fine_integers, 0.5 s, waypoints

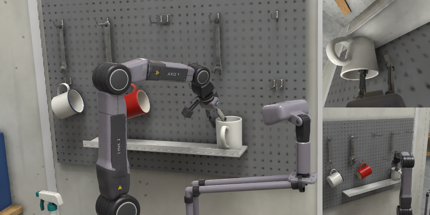R 344 -189 1383, 48 -15 -86, 30 95 0, 38. Camera -1216 -679 1791, 90 39 -21, 39 -92 -6
34441,-18911,138309,4012,25830,-1096,3809

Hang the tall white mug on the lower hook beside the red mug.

34392,-18922,138306,4012,25829,-1098,5
